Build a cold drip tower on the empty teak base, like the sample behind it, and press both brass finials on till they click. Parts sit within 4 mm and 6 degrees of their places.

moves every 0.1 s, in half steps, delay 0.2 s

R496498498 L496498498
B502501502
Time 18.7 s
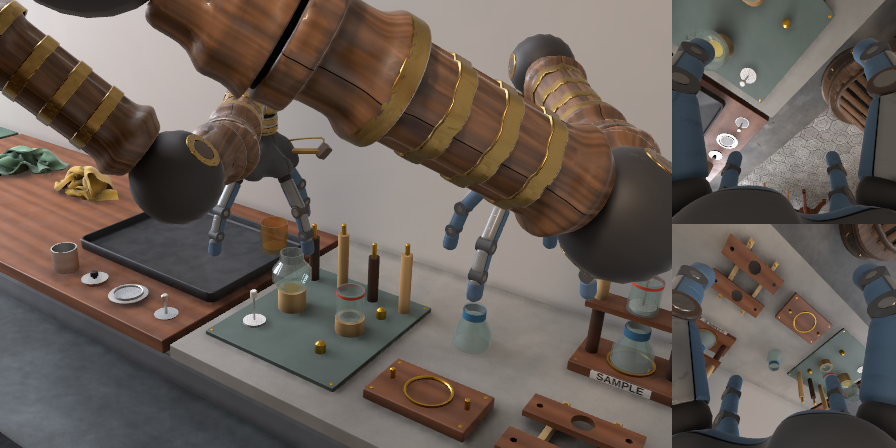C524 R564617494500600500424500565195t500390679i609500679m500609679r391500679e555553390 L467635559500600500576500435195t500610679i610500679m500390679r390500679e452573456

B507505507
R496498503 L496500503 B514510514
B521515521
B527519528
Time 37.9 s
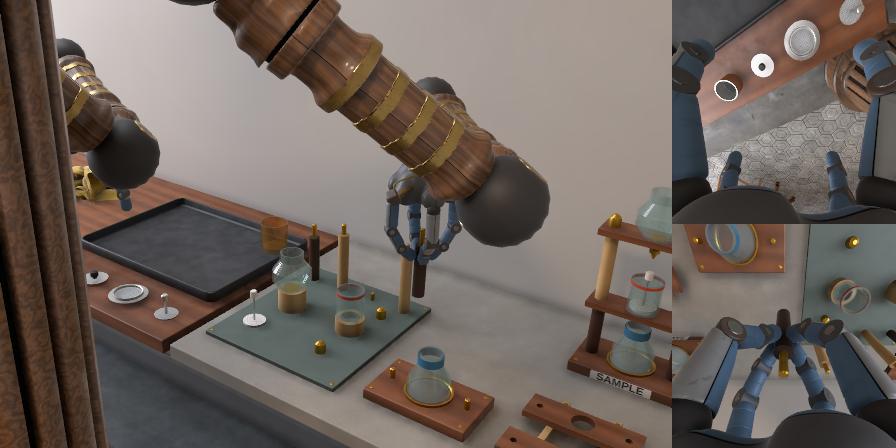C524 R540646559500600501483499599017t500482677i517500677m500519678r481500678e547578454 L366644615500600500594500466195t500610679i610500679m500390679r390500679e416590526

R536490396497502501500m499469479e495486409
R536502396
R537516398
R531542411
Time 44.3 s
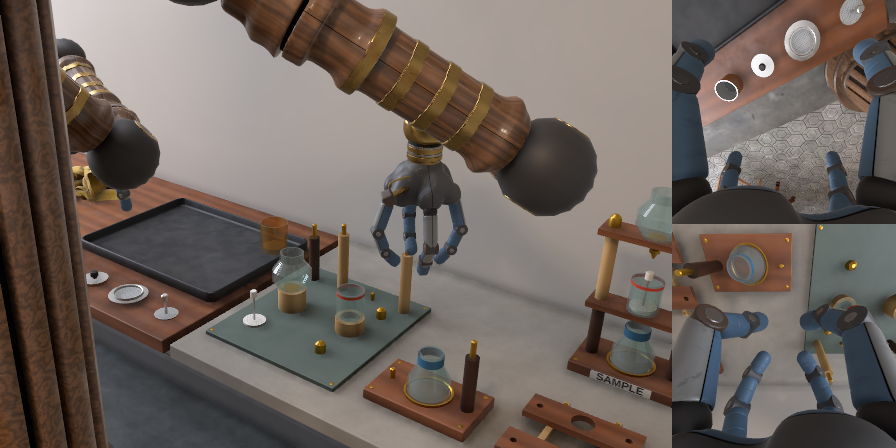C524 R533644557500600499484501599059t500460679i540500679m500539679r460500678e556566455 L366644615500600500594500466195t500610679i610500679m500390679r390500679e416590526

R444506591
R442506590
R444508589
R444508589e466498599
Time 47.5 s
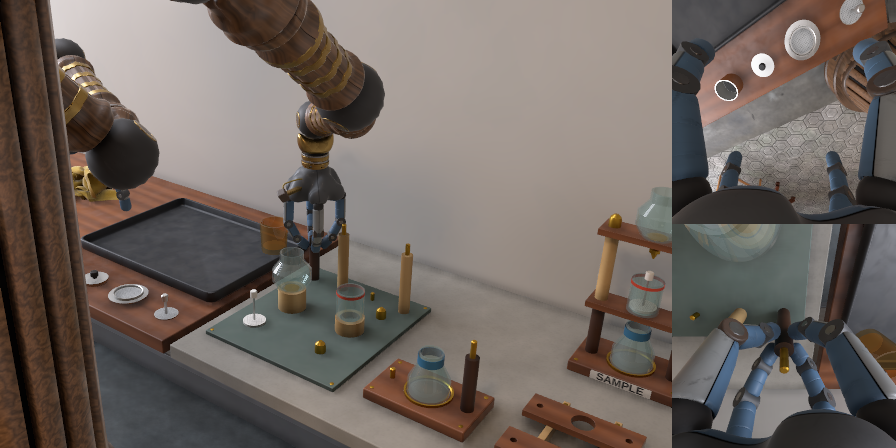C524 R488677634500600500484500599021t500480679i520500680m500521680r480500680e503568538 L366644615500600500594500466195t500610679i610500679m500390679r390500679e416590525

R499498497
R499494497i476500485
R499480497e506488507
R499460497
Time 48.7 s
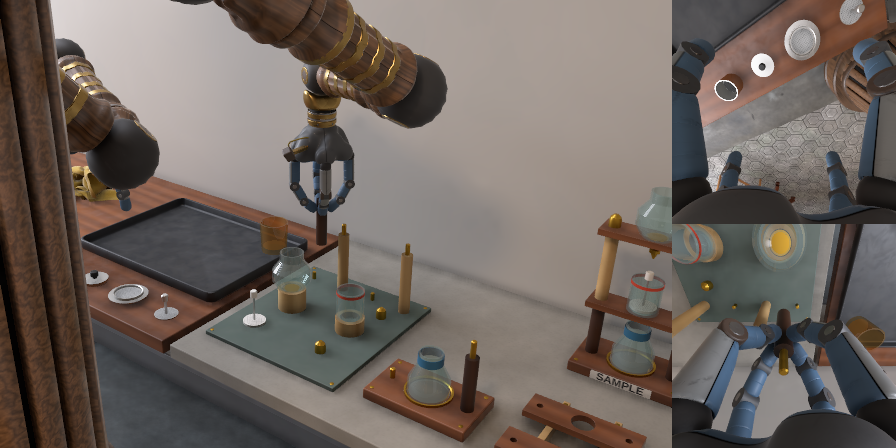C524 R493649622500600501484499599017t500482678i517500678m501519678r481500678e525563526 L366644616500600500594500466195t500610679i610500679m500390679r390500679e416590525

R539496395e551520411
R539502395e545518411
R539502395e541516409
R539502395e536512406
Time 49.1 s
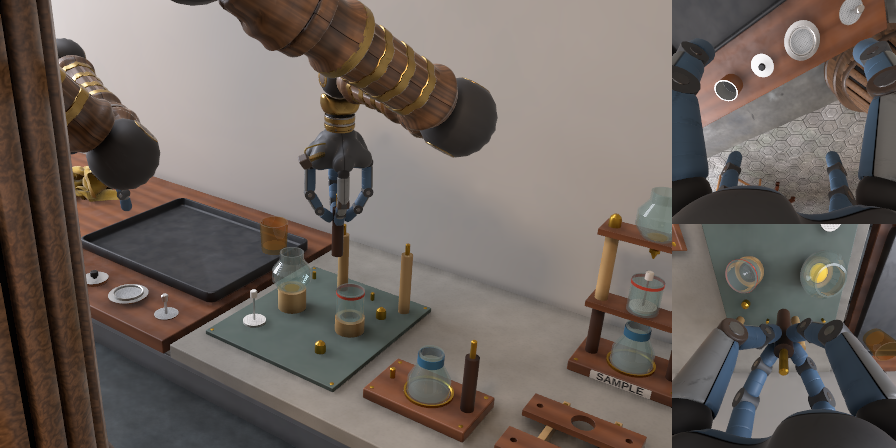C524 R503646597500600501484499599017t500482678i517500678m501519678r481500678e543568500 L366644615500600500594500466195t500610679i610500679m500390679r390500679e416590526

R539502395e532508405
R539500395e529504403
R539502395e525502401
R539502395e520498401
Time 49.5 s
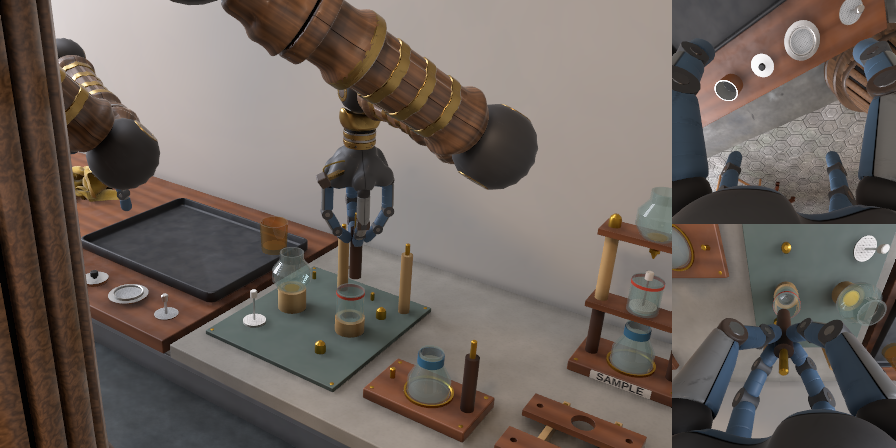C524 R512647574500600501484499599017t500482678i517500678m501519678r481500678e550570476 L366644615500600500594500466195t500610679i610500679m500390679r390500679e416590526

R539506395e515494399
R540514397e511492399
R537530403
R533544412i468501478m498465476
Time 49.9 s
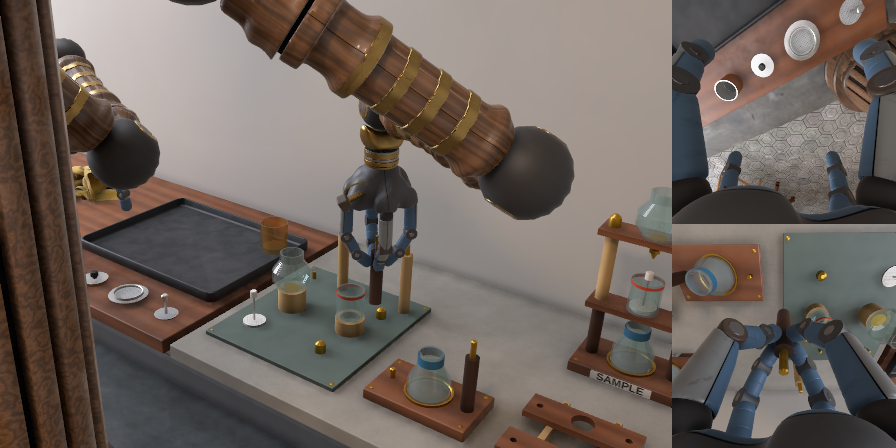C524 R521649551500600501484499599017t500482678i517500678m501519678r481500678e554569452 L366644615500600500594500466195t500610679i610500679m500390679r390500679e416590526

R522558435
R513564459
R504554482
R500536496
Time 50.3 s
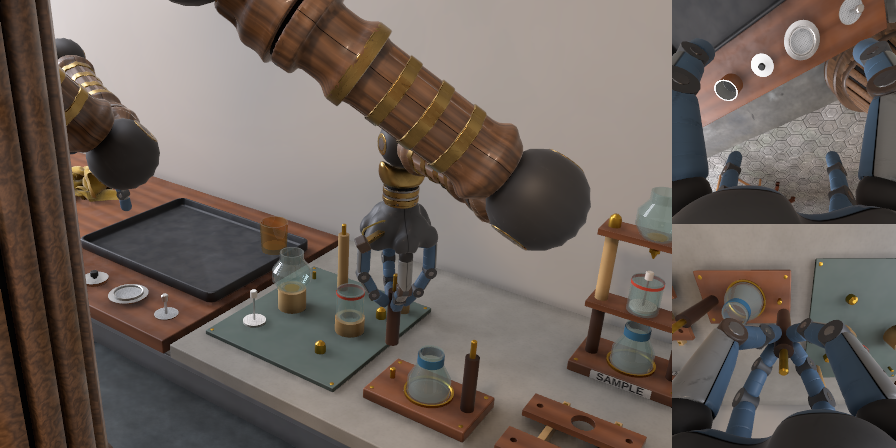C524 R526661536500600500484500599017t500482678i517500678m501519678r481500678e551571437 L366644615500600500594500466195t500610679i610500679m500390679r390500679e416590526

R498518499
hold
hold
hold
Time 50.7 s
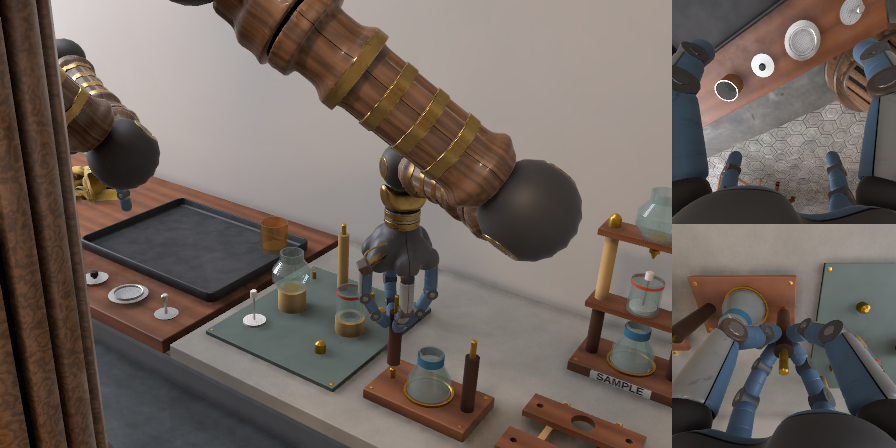C524 R527667536500600500484500599017t500482678i517500678m501519678r481500678e550573437 L366644616500600500594500466195t500610679i610500679m500390679r390500679e416590526

R496498498
R496502498
R496506498
R497508496
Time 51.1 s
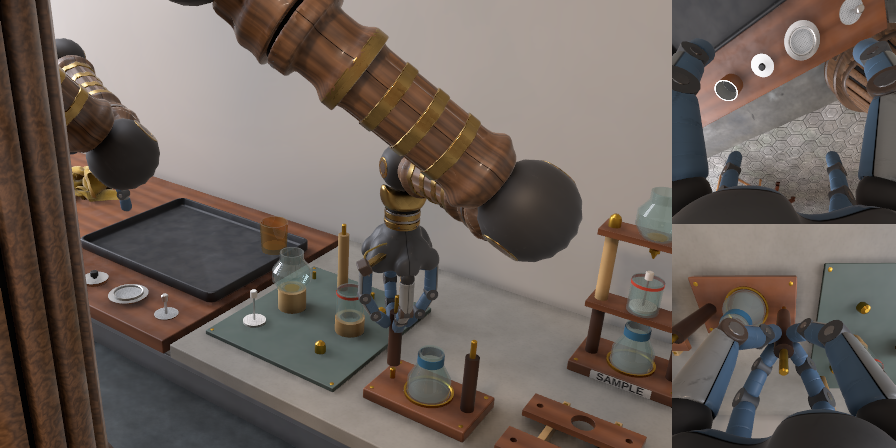C524 R526667536500600500484500599017t500482678i517500678m501519678r481500678e550573437 L366644615500600500594500466195t500610679i610500679m500390679r390500679e416590526

R499510497m497465476r533501476
R498510499
R496508498
R496508498
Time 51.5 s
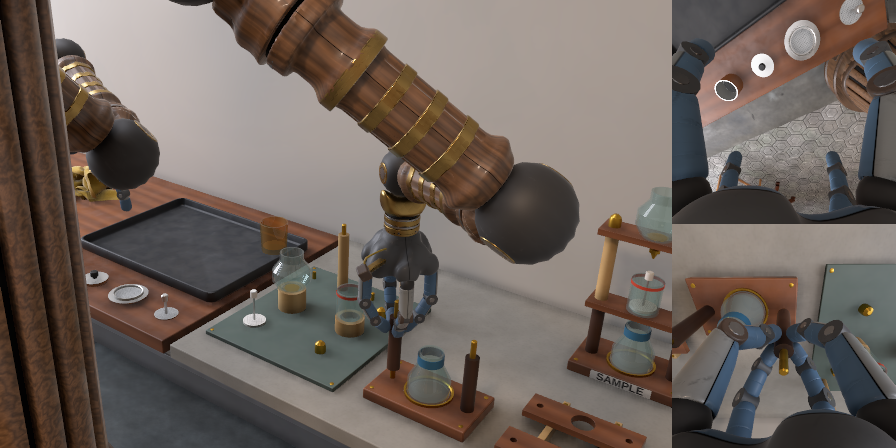C524 R527669536500600500484500599017t500482678i517500678m500519678r481500678e549574437 L366644615500600500594500466195t500610679i610500679m500390679r390500679e416590526

R498508499
R498510499
R496510498
R496508498
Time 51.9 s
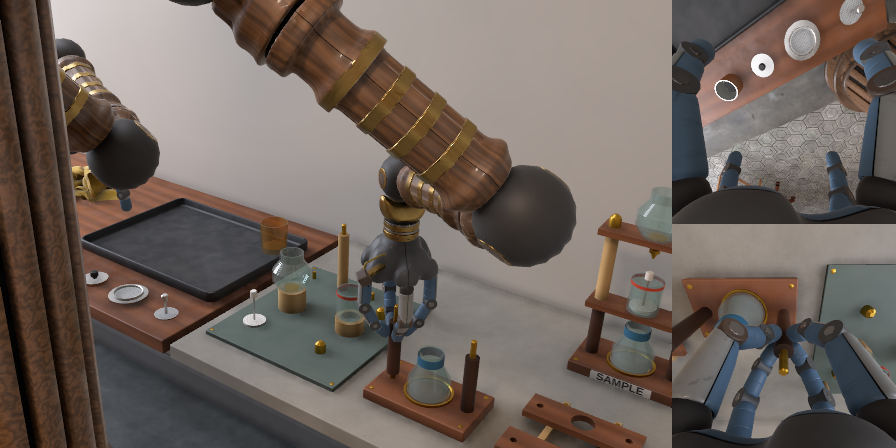C524 R527671536500600500484500599017t500482678i517500678m500519678r481500678e549574437 L366644615500600500594500466195t500610679i610500679m500390679r390500679e416590526

R498508499
R498508499
R496504498
hold
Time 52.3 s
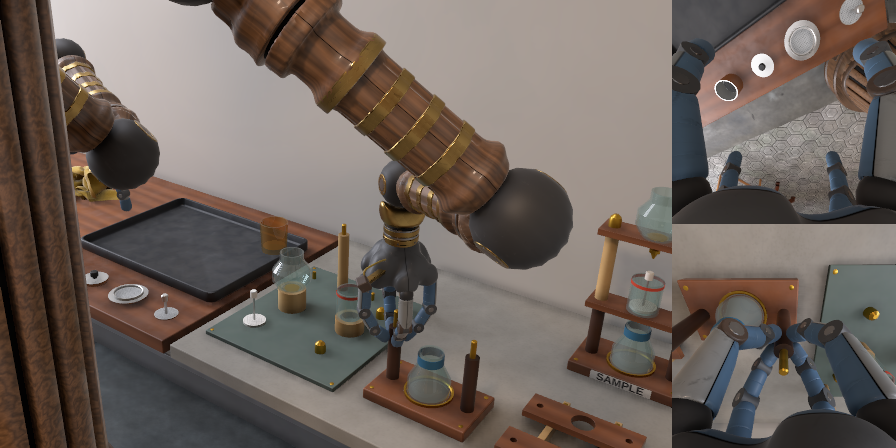C524 R526674536500600500484500599017t500482678i517500678m500519678r481500678e548575438 L366644615500600500594500466195t500610679i610500679m500390679r390500679e416590526

R498500499
hold
Rt500511493i483500489m498479487r520501488
Rt500492499i506500500m500506500r494500500
Rr493500500
Rt500491499i514501506m500506500r486500506
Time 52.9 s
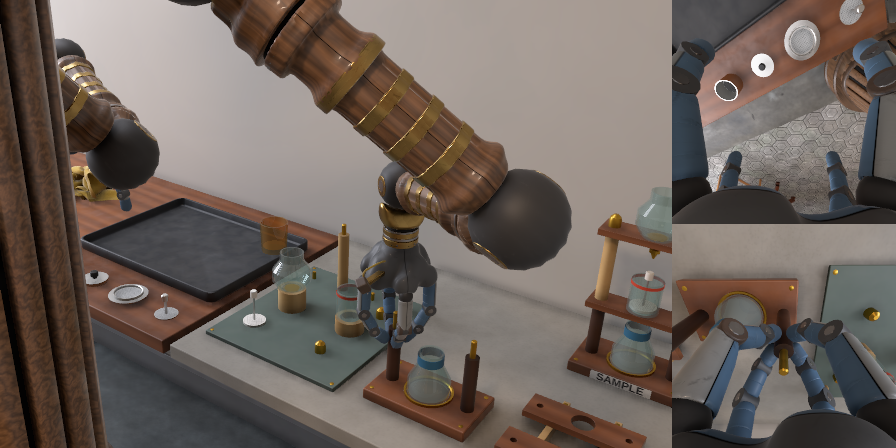C524 R526674536500600500484500599019t500481678i518500678m500519678r480499678e548576438 L366644615500600500594500466195t500610679i610500679m500390679r390500679e416590526

Rt500491499i514501506m500506500r486501506
Rt500490499i514500505m500506500r486500505
Rt500487501i515500504m500506500r485500504
Rt500484502i515499503m500506499r485500503
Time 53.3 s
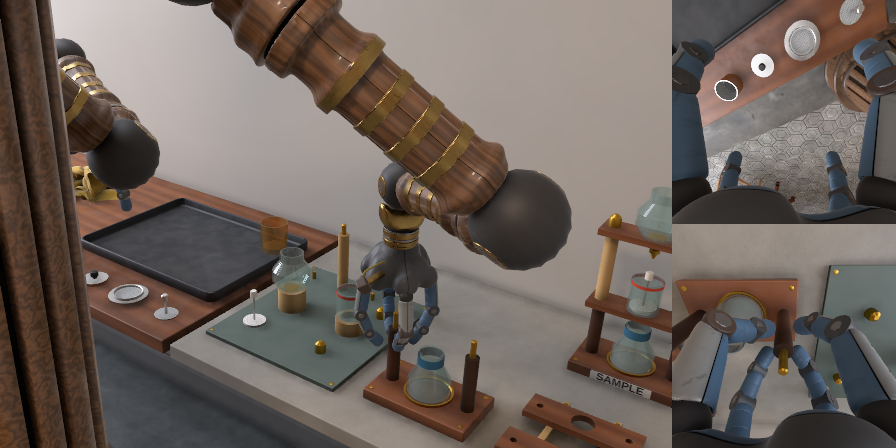C524 R526675536500600500484500599035t500471676i531501683m500525678r467500683e548576438 L366644615500600500594500466195t500610679i610500679m500390679r390500679e416590526

Rt500482503i515499503m500506499r485500503
Rt500485501i515499502m500506499r484500502
Rt500491501i516500502m500508501r484500502
Ri516500501m500509501r484500501
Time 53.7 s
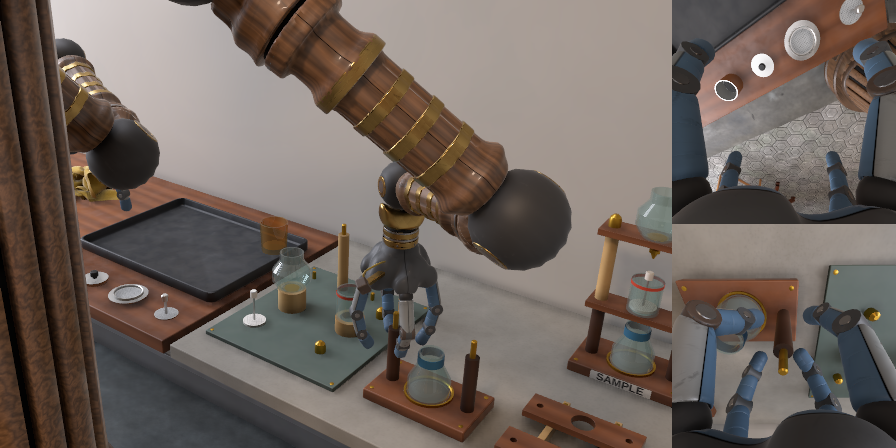C524 R526675536500600500484500599061t500451678i548500686m500532677r450500687e548576438 L366644615500600500594500466195t500610679i610500679m500390679r390500679e416590526

Ri516500500m500510501r484500500
Ri516500500m500510501r484500500
R498484499i516500499m500510501r484500499
R499468497i516500499m500510501r484500498
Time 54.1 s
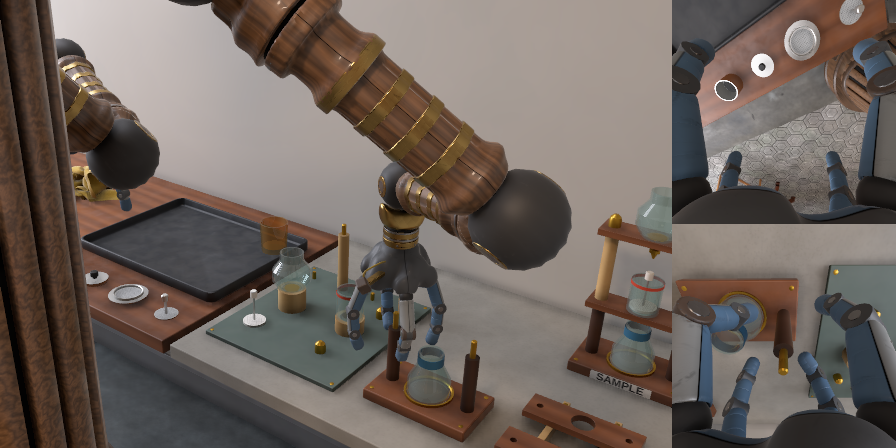C524 R526675536500600500484500599079t500445679i569500687m500544678r428500688e548576438 L366644615500600500594500466195t500610679i610500679m500390679r390500679e416590526

R502448496500502500500i516500498m500508501r486500498
R507432494500508500500i516500497r487500497
R528424487500514500500i515500497r488500497
R549424477500516500500i514500497r489500497
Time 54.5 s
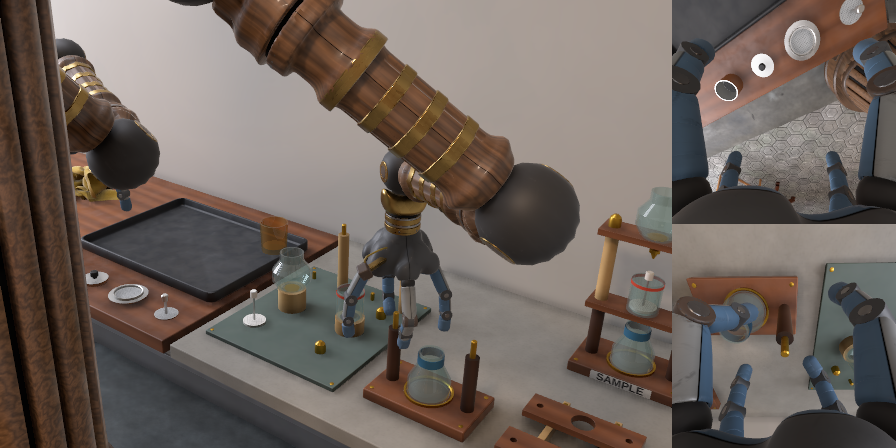C524 R527666535500600500485500599088t500445679i585500686m500553679r412500687e549573436 L366644615500600500594500466195t500610679i610500679m500390679r390500679e416590526

R572442470500518500500i513500496r489500496e515462463
R589468462500520500500i511500496r490500496
R595492459500520500500i509500496r490500496
R594508461498522499500i510500496r489500496
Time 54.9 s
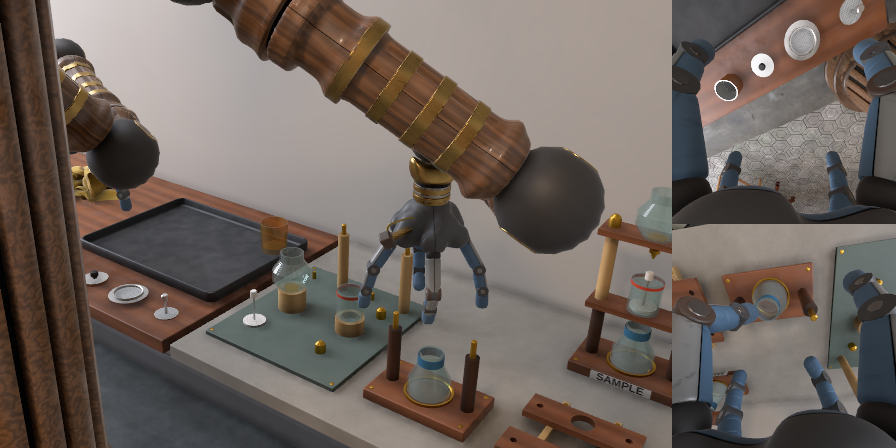C524 R543652529500600500500500600089t500445679i604500682m500554679r398500682e552565426 L366644615500600500594500466195t500610679i610500679m500390679r390500679e416590526

R596514461498522499500i508500496r490500496
R596516461500522500500
R595516459501524498500e498494481
R593516458501524498500e500494487
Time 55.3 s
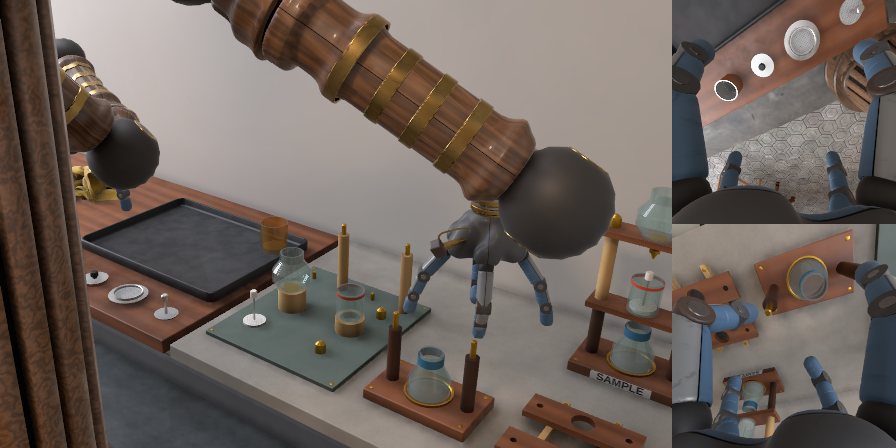C524 R562654522499600500515500599089t500445679i612500678m500554679r388500678e551563420 L366644615500600500594500466195t500610679i610500679m500390679r390500679e416590526

R594518461501524498500e498498495
R591524462499524497500e498502504
R586536463499522497500e499510511
R581550465501520498500e498516519
